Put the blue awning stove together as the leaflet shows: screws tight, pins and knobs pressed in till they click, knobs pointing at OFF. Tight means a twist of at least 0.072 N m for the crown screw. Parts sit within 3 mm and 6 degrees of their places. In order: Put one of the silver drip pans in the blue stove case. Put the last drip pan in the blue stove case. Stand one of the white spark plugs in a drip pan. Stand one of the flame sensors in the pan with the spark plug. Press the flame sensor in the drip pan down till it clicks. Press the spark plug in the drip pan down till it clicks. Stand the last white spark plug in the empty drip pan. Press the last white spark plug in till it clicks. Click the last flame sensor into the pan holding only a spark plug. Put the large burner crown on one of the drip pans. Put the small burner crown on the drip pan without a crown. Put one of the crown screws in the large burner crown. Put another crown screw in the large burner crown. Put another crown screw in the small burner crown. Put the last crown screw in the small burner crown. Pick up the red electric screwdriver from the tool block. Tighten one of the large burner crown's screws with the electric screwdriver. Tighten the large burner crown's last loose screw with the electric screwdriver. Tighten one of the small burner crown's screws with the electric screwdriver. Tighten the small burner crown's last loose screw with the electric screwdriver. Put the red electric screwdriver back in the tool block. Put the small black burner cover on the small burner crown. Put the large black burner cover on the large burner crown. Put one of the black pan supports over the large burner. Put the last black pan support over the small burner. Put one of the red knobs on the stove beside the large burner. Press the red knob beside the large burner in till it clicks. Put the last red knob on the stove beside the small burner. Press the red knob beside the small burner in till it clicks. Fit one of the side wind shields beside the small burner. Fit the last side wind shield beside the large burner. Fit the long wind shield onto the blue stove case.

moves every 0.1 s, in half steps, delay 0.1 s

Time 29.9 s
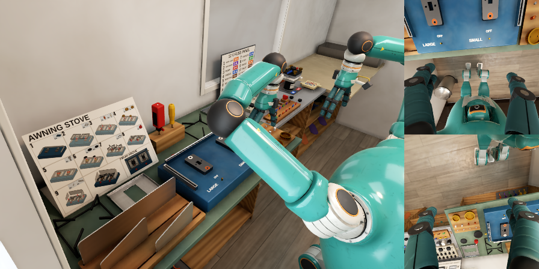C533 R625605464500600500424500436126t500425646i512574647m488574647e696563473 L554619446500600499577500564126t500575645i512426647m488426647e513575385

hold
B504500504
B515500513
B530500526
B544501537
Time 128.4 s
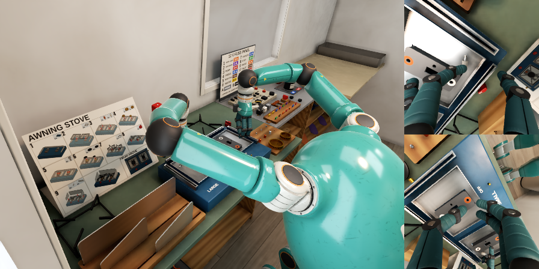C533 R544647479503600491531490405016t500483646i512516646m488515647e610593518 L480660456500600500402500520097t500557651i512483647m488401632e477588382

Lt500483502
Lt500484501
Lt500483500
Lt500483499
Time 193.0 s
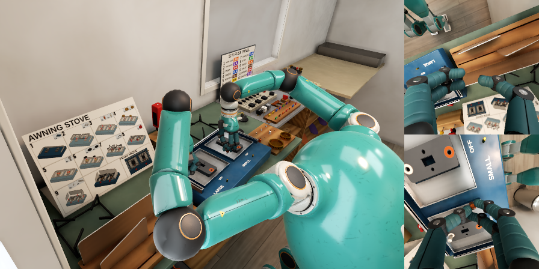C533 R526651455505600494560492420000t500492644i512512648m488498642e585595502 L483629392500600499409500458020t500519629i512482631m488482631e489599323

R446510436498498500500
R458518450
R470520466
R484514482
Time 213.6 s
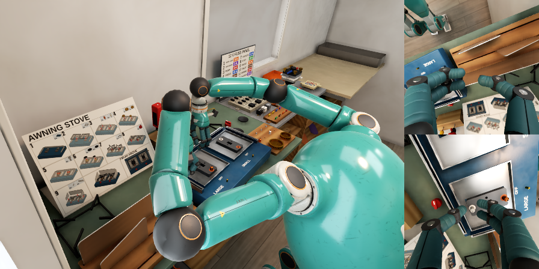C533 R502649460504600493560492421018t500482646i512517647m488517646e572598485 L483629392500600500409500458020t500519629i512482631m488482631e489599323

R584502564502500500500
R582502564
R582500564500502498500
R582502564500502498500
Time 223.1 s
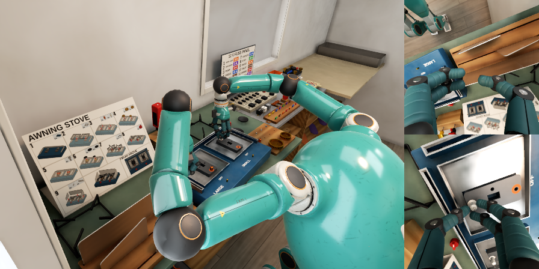C533 R523660493506600492561490421007t500487645i512517647m488505643e594604512 L483629392500600500409500458020t500519629i512482631m488482631e489599323

R502482496i500498500
Rt500499500m500504501
R500500500t500499500m500503501
hold
hold
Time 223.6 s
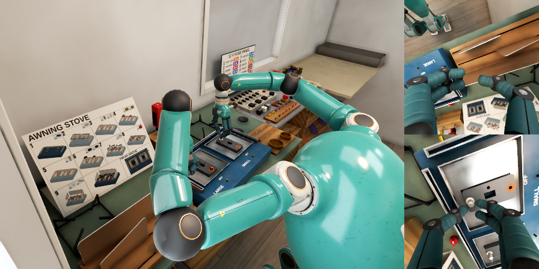C533 R524657492506600493561490421014t500484645i512516647m488515646e594602512 L483629392500600500409500458020t500519629i512482631m488482631e489599323

Rt500504500i500496500m500497500
Ri500495500m500496500
Rt500504500i500495500
Rt500504500i500495500m500496500
Rt500504500i500495500m500496500
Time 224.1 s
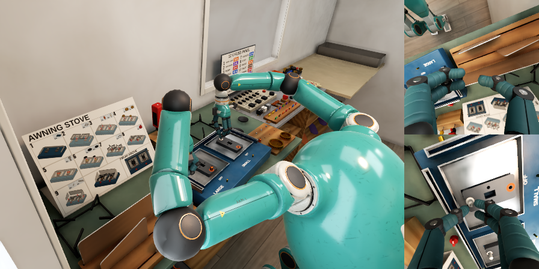C533 R524657492506600493561490421008t500487645i512512647m488512646e594602512 L483629392500600500409500458020t500519629i512482631m488482631e489599323

Rt500504500i500495500m500496500
Rt500504500i500495500m500496500
Rt500504500i500496500m500496500
Rt500502499i500497499m500499500
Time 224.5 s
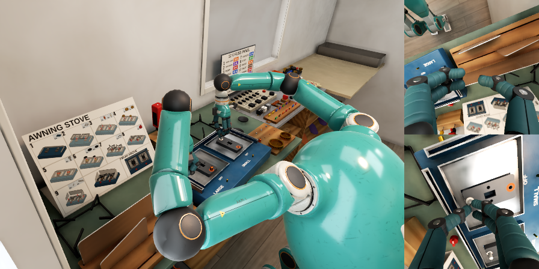C533 R524657492506600493561490421000t500492645i512507647m488508646e594602512 L483629392500600500409500458020t500519629i512482631m488482631e489599323

Rt500507496i500494496m500496497
Rt500511494i500490495m500493496
Rt500511494i500490495m500492496
hold
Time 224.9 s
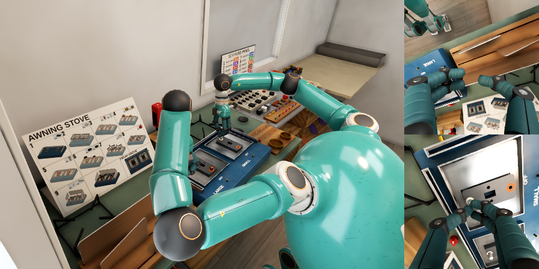C533 R524657492506600493561490421000t500494644i512506647m488504644e594602512 L483629392500600500409500458020t500519629i512482631m488482631e489599323

Rt500513493i500488494m500494497
R500504502t500514492i500486493m500493497
R498508504t500515492
R496514504t500516491i500485492m500492496
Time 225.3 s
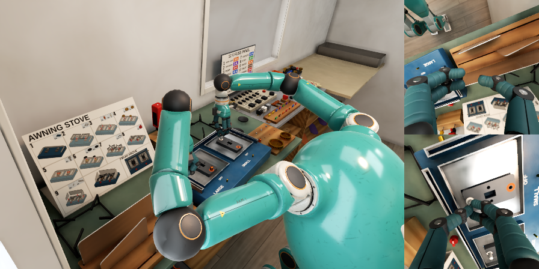C533 R524657492506600493561490421000t500495644i512507647m488502644e594602512 L483629392500600500409500458020t500519629i512482631m488482631e489599323

R496520506t500518490i500482491m500491495
R496526506t500519488i500480490m500489494
R498528504
R498528504t500519488m500489494
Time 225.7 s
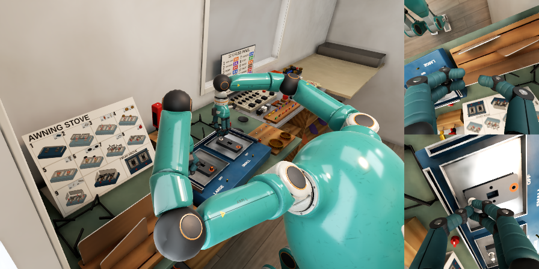C533 R523658493506600492561491421000t500496643i512508647m488501643e594603512 L483629392500600500409500458020t500519629i512482631m488482631e489599323

hold
hold
R500528502
R502528500
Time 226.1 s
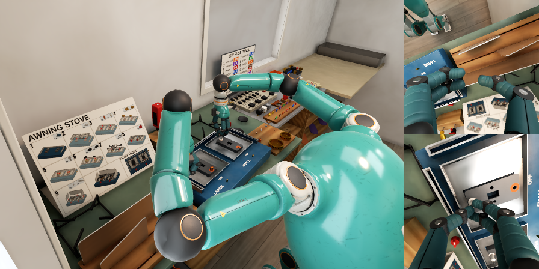C533 R523658493506600493561490421000t500496643i512509646m488501643e593603511 L483629392500600500409500458020t500519629i512482631m488482631e489599323

hold
hold
R500522502
hold
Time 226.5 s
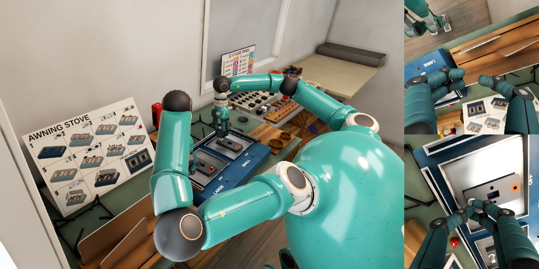C533 R523659492506600493561491421000t500496643i512509646m488501643e594603512 L483629392500600500409500458020t500519629i512482631m488482631e489599323

Rt500514492i500483493m500492496
R500512502t500505498i500494498m500497499
R502502500t500499500i500501500m500501500
R502498500t500498500i500502500m500502500
R502496498t500497500i500504501m500503500
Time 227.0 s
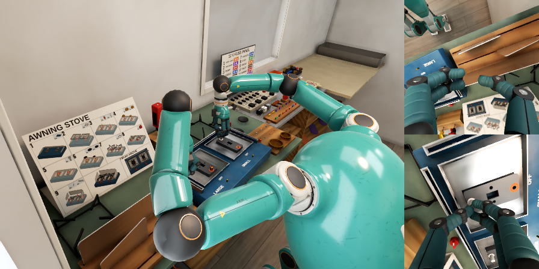C533 R523659492506600493561490421000t500495643i512509646m488503644e594603512 L483629392500600500409500458020t500519629i512482631m488482631e489600323

Rt500496500i500505500m500504500
R502498500t500492501i500506500m500509501
Rt500492502i500504500m500510502
Rt500493502m500508502
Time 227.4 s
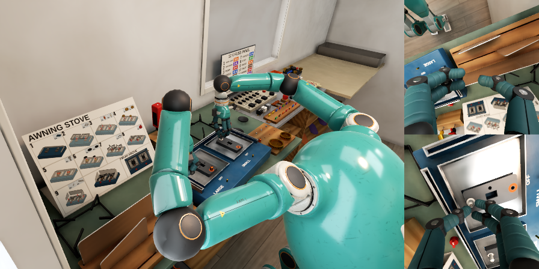C533 R524658492506600493561490421005t500489644i512514646m488508644e594603512 L483629392500600500409500458020t500519629i512482631m488482631e489599323

R500496500t500495501i500502500m500506502
R500472500500504500500m500504501
R504446502500508502500t500498500
R526438510502518502500
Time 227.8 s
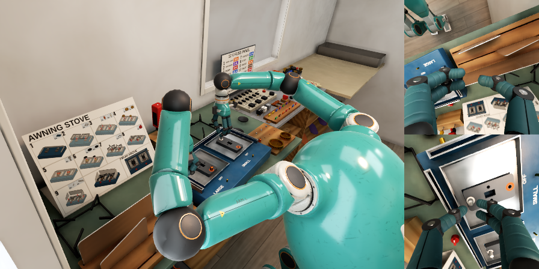C533 R524654492506600493559491420016t500483645i512517647m488516646e594601512 L483629392500600500409500458020t500519629i512482631m488482631e489599323

R554444522504526502500t500499500
R580466534504526502500e584470538
R596494540502526502500
R598516542502526500500
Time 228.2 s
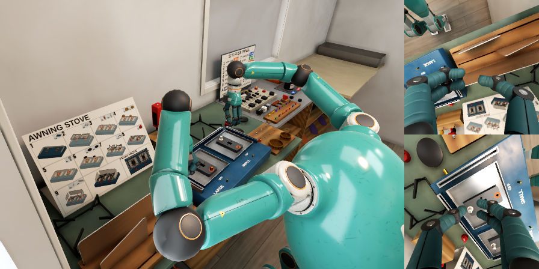C533 R537644498502600495544495410018t500482645i512517647m488517646e606594517 L483629392500600500409500458020t500519629i512482631m488482631e489599323

R596530542502526500500
R590548538504526500500
R584562536504526500500
R576570534504524500500
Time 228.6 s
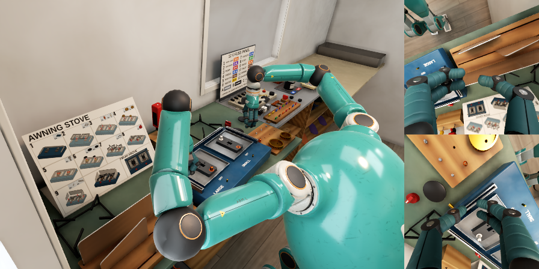C533 R557653507501600498525498403018t500482645i512517647m488517646e629596524 L483629392500600500409500458020t500519629i512482631m488482631e490599323

R570572530504522500500
R558560524502518500500
R542544518502514500500
R520522510
